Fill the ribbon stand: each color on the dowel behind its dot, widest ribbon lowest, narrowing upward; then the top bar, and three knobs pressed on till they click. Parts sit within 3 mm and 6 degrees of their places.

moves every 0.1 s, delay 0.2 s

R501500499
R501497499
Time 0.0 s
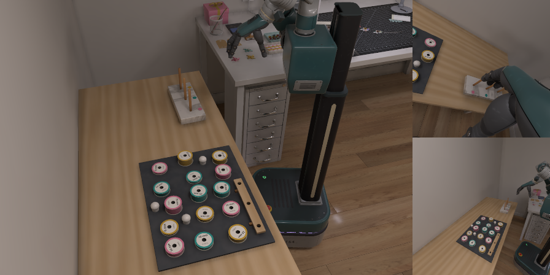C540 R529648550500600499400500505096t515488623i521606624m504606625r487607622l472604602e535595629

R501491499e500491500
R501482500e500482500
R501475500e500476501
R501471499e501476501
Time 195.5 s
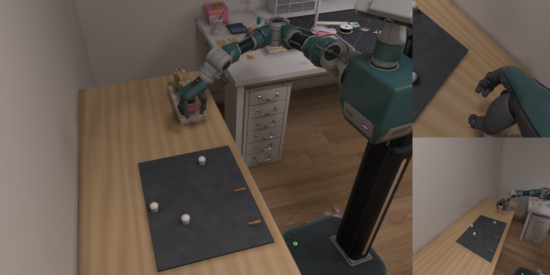C540 R482700530499600500405499469040t515519625i524574626m507575626r490541566l479539559e561653599

R512521448m500499500
R511523451
R511525455
R508524468
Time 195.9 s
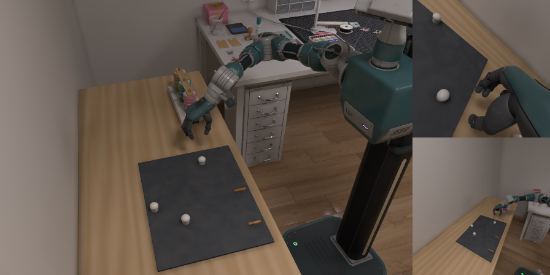C540 R486708509499600500405499469040t515519625i524574626m507574626r490541566l479539559e550665589

R505520482
R502511494499500501500
R502504498
hold
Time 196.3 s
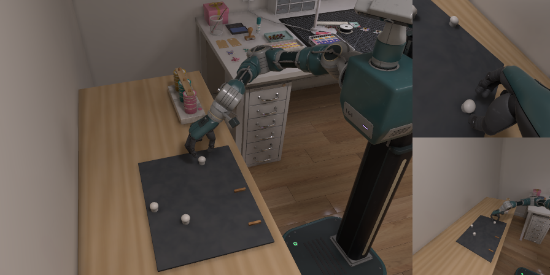C540 R488717500499600500405499469039t515519625i524574626m507574626r490541566l479539559e547672583

hold
hold
R500504499501500500500
R500509499
R501516499
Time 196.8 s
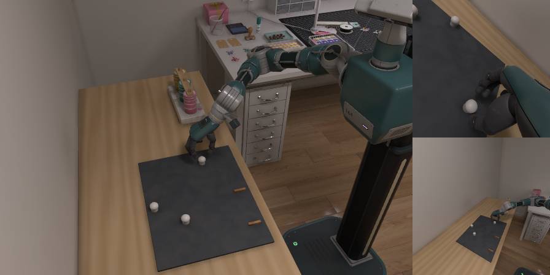C540 R488717500498600500405498469039t515519625i524574626m507574626r490541566l479539559e547673583

R501519499
R501518499
R501513499
R501506500500500500500
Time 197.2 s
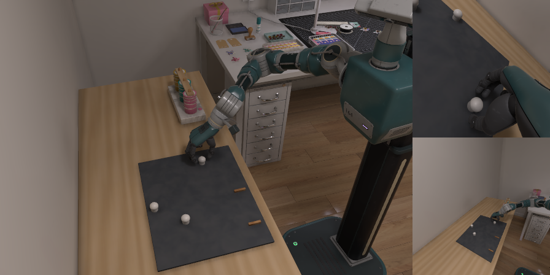C540 R488725500499600500405499469039t515519625i524574626m507574626r490541566l479539559e548675582

hold
hold
Rt500504500i500495500m500496500
R501500499t500506500i500493500m500494500
Ri500493500m500494500
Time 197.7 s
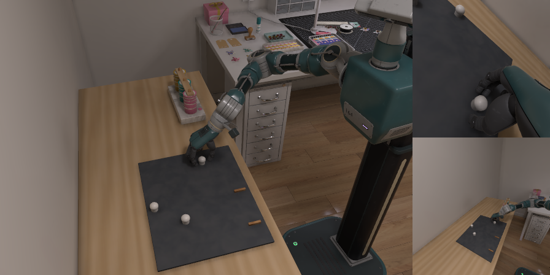C540 R488726500499600500405499468039t515519625i524574626m507574626r490541566l479539559e548676582

Rt500505500i500493500m500494500
Rt500505500i500493500m500494500
Rt500505500i500493500m500494500
Rt500505499i500493499m500494499
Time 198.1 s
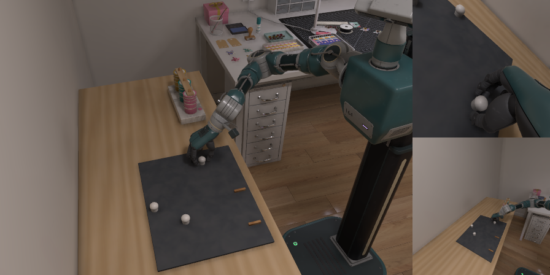C540 R487726500499600500405499469025t515526625i524565626m507566626r490541566l479539559e548676582

Rt500505499i500493499m500494499
Rt500503499i500497499m500498499
Rt501507498i499497499m499497499r500500499l500500499
Rt501512497i499496498m499496498r500500497l500500497
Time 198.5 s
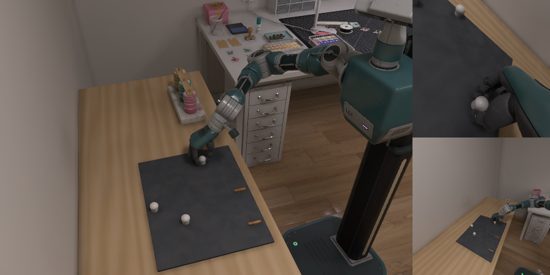C540 R488726500499600500405499468016t515529625i524558626m507561626r490541566l479539559e548676582

Rt501513496i499495498m499495497l501500497
R501497500t501512497m500494497r500500497
R501489502r500500497l501501498
R500478507i498494498l500500498
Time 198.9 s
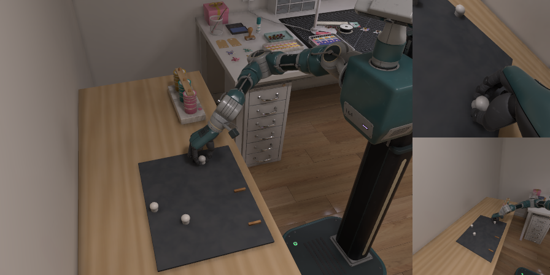C540 R488726500499600500405499468013t515531624i524558625m506561625r490541563l479539557e548676582

R496469521m500494498r500500497l500500498
R493465536l500500498
R491466548r500501497l500501498
R491470552500501501500
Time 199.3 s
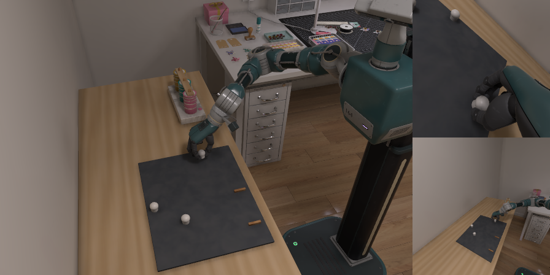C540 R486715508499600500405499469013t515531624i524558625m506561625r490540560l479540554e551669588

R490473554501501501500r500501498l500501498
R489475554
R489477555r500501498
R489478556500500501500
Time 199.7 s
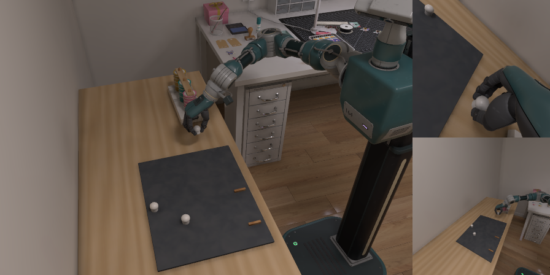C540 R482705527498600501405498470013t515531624i524558625m506561625r490541557l478541552e561655598

R489480556501501501500
R489481556501501501500
R488482556501501501500
R488483557
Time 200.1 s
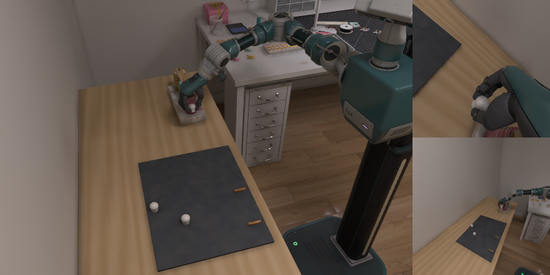C540 R477697549497600501405497470013t515531624i524558625m506561625r490542556l478541551e570643604

R489485557500501501500
R489486558
R489487558501500502500
R488489558501500502500
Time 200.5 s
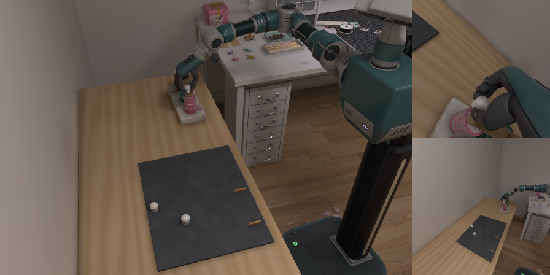C540 R472690572495600501404496471013t515531624i524558625m506561625r490542556l478541551e575637606

R489491558t500511497r500501500l500501499
R489494558
R488499557501500501500
R489506553
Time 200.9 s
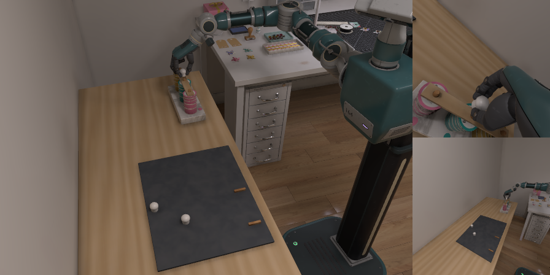C540 R466686599493600502404494472013t515531624i524558625m506561625r490543556l478542551e574639605

R492511539
R497514524
R500510510
hold
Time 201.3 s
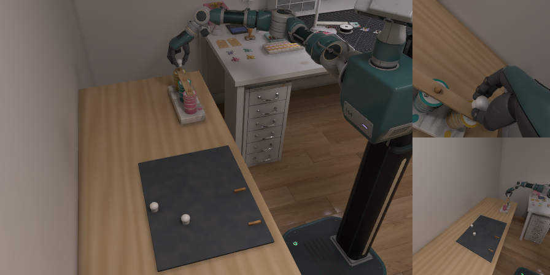C540 R462689616493600502404494472013t514531624i524558625m506561625r490543556l478542550e567646603

hold
hold
hold
hold
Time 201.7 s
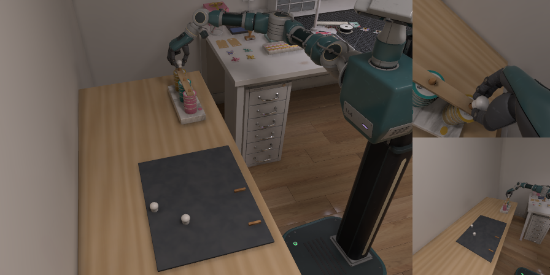C540 R462691617493600503404494472013t514531624i524558625m506561625r490543556l478542550e567646603

R502499498500501501500
R502500498
R502500498501500502500
R502500497
R502500497501500502500
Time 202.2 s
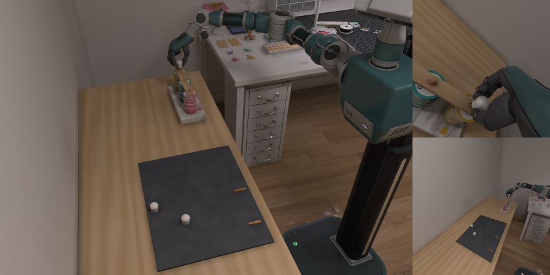C540 R462691617491600504404492472013t514531624i524558625m506561625r490543556l478542550e568645603

R502501498501500502500
R502503499
R502504499
R501505499
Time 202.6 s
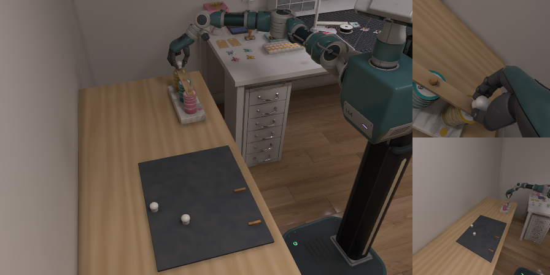C540 R462692617489599505404491472013t514531624i524558625m506561625r490543556l478542550e569644604

R501505499
R502504499
R502503499
hold
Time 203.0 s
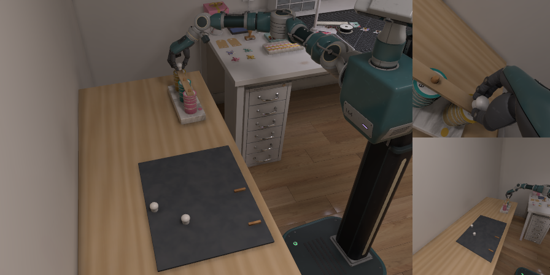C540 R462694617489599505404491472013t514531624i524558625m506561625r490543556l478542550e569644604

hold
hold
Rt500505499i500497499m500497499
Rt501500500i500500501m500499500
Rt500499500i500501500m500501500
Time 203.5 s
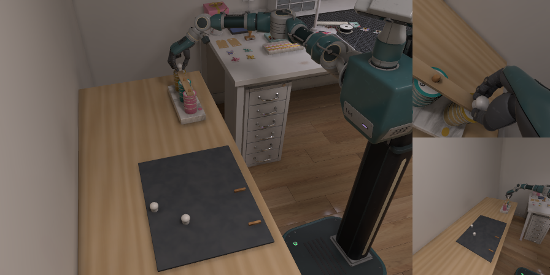C540 R462695617489599505404491472013t514531624i524558625m506561625r490543556l478542550e569644604

Rt500499500i499502500m500502500
Rt500498500i500502499m500503500
Rt500498500i500503500m500503500
Rt500492500i500511500m500508500r500498503l501499503
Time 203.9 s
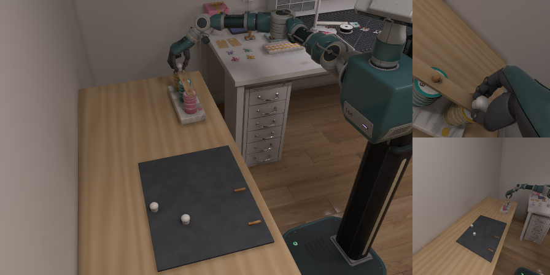C540 R462695617489599505404491472017t514529624i524559626m506563626r490543556l478542550e569644604

Rt500492500i500512500m500509500r500497504l500499503
Rt501494500i500510500r500498506l501498506
Rl500499503
hold
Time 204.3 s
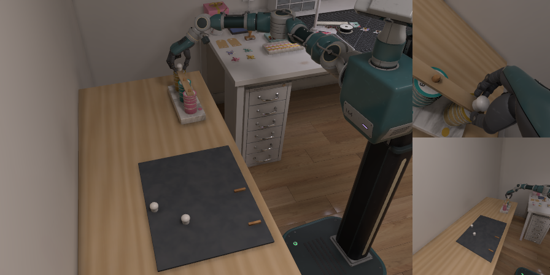C540 R462695617489599505404491472034t514522624i524570625m506571626r490541559l478541553e569644604

Rr500500502l500500502
R502493499r500500502
R502483499r500500502
R501476497r500500502l500500502
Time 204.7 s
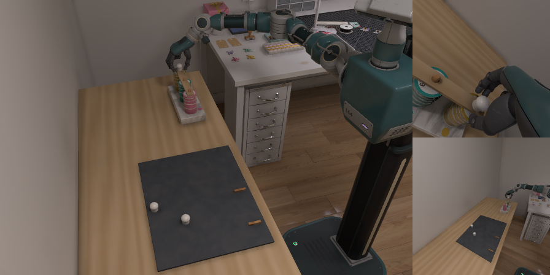C540 R462694617489599505404491472038t515520624i524573625m506573626r490540564l478540557e569644604

R501475493r500500502
R500480480
R499486463l501499501
R498493449
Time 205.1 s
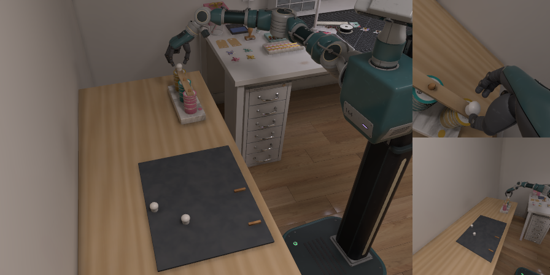C540 R462686614489599504404491472038t515520624i524573625m506573626r490540566l478540559e570643604

R497498442500500499500
R497501440
R497503438
R497504439
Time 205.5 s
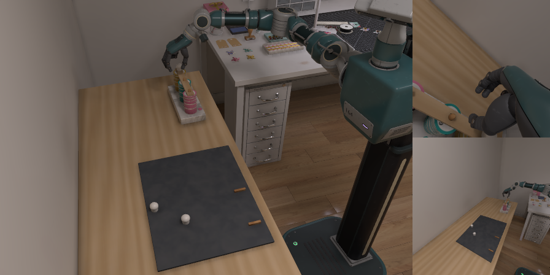C540 R460685592490599505404492472038t515520624i524573625m506573626r490540566l479539560e569644604

R497505439499500499500e482514492
R497506439
R496506439499500499500
R497508439
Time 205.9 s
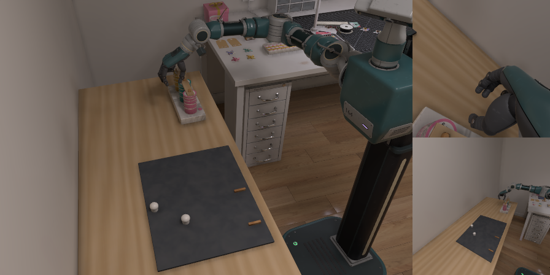C540 R459687568491600504404493472038t515520624i524573625m506573626r490540566l479539560e563649600

R497508440
R497508439499500499500
R497508440
R497509440500500499500
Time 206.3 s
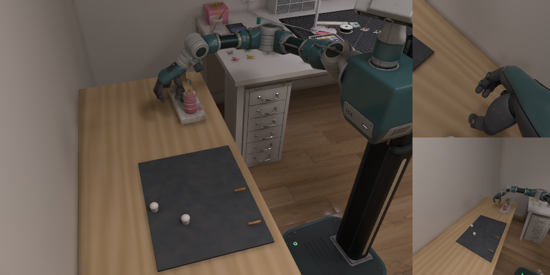C540 R457691544493600503404494472038t515520624i524573625m506573626r490540566l479539560e553657593

R497509440500500499500
R498510439499500499500
R497510440499500499500e474512465
R497511441e475512462
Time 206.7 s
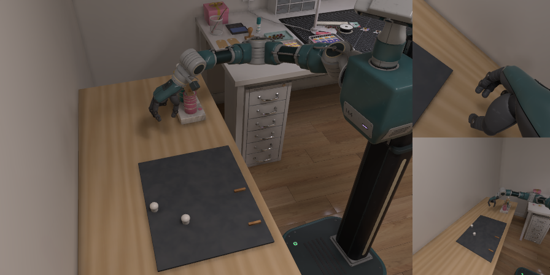C540 R455695516495600502404496472038t515520624i524573625m506573626r490540566l479539560e541665580

R497511441500500499500e476511459
R498512440499500499500
R497511440
R497513440499500499500
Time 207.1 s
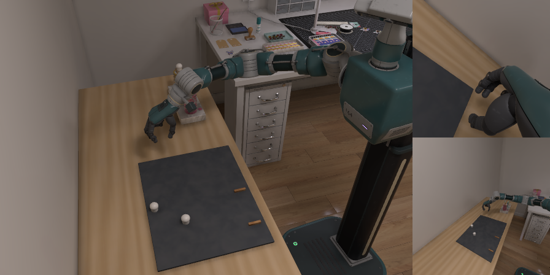C540 R453700496497600501404497472038t515520624i524573625m506573626r490540566l479539560e532669564

R497513440
R498514441
R498515441500500500500
R498517443
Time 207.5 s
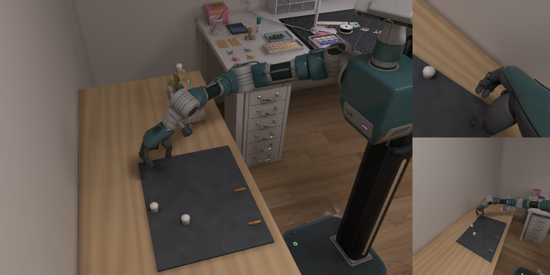C540 R452705472498600500404498472038t515520624i524573625m506573626r490540566l479539560e526673544

R497519445499500500500
R498519456e499501458
R500518471e500501471
R500513486
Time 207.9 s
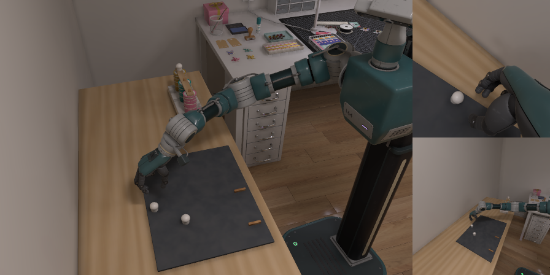C540 R450713450499600500404499472038t515520624i524573625m506573626r490540566l479539560e524674524

hold
hold
hold
hold
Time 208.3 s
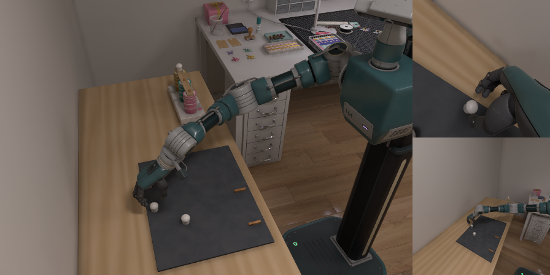C540 R450717447499600499404498472038t515520624i524573625m506573626r490540566l479539560e524675520

R502505500
R501511500
R501517500
R501518499
R502517499
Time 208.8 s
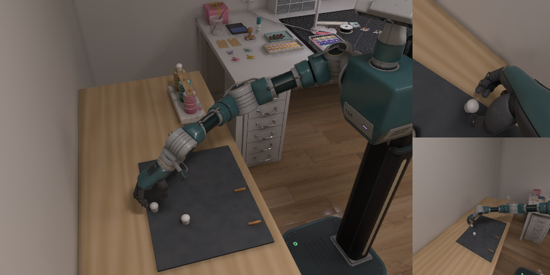C540 R450719447498600499404498472038t515520624i524573625m506573626r490540566l479539560e525676520

R502512499
R502506500
R501503501501500500500
R501500500
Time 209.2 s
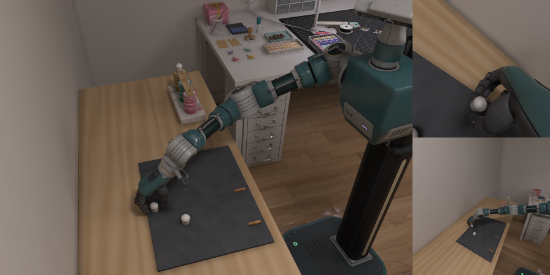C540 R450726447499600499404498472038t515520624i524573625m506573626r490540566l479539560e526679520

hold
hold
hold
Rt500502500i500497500m500496500
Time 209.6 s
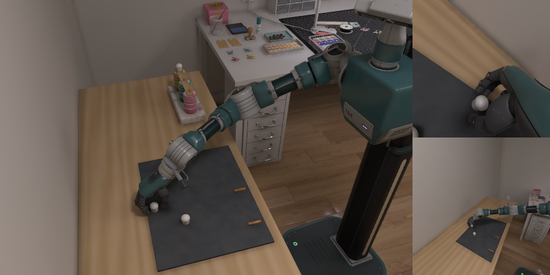C540 R450726447499600500404499472038t515520624i524573625m506573626r490540566l479539560e526678519

Rt500505500i500495500m500494500
Ri500495500
Rt500504500i500495500m500494500
Rt500504500i500495500m500494500
Ri500495500m500494500
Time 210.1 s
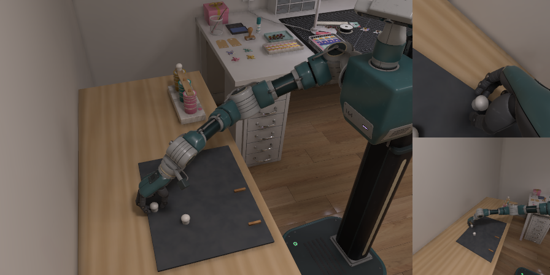C540 R450726447499600500404499472027t515525624i524567625m506567626r490540566l479539560e526678519

Rt500504500i500495500m500494500
Rt500504500i500495500m500494499
Rt500504500i500494500m500494499
Rt500499500i500494500m500499499
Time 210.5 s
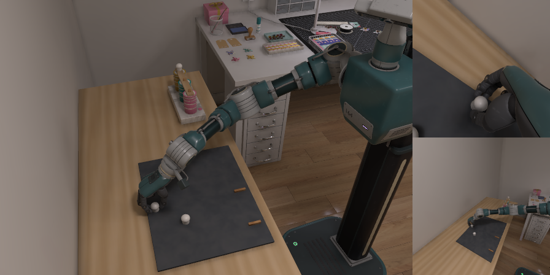C540 R450726447499600500404499472018t515528624i524562626m506561626r490540566l479539560e526678519

Rt500502499i500499499m500498499
Rt500508498i499499499m500497498r500500499l500500499
Rt501513497i499498499m500495498r500500497l500500498
Rt501514497i499495499m500494498l501500497
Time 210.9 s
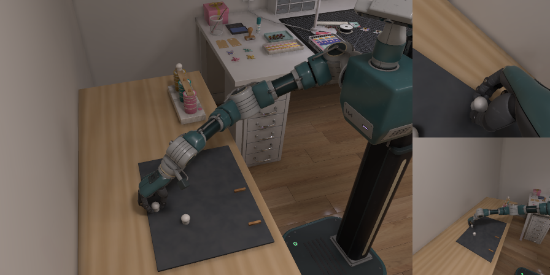C540 R450726447499600500404499472017t515527625i524558625m506559625r490540566l479539560e526678519

R501498500t500512497r500500497
R502490502i499495498m499493497r500500497l501501497
R502481507t500509498
R504474521t500507498i499497498m499494497r500500497l500500498
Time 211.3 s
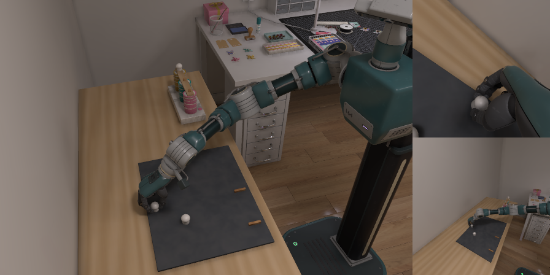C540 R450726447499600500404499472014t516530624i524558626m507560626r490540563l479539557e526678520

R506471536r500500497l500500498
R507473548t500509498l500500498e500493549
R507476553t500510497r500501497l500501498
R508479554500500500500t501511497i500496499m500494498
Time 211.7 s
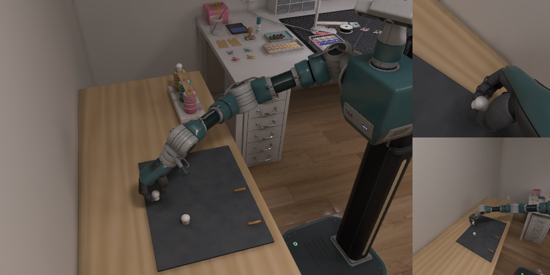C540 R451716457498600500404498472014t515529624i523558625m506559625r491540559l479539554e525676533

R509481554t501512497r499501498l500501499
R509483555501500501500t500511497r499501499l500501499
R508483556m500493497
R508484556t500509498r500501499l500501499e517487546
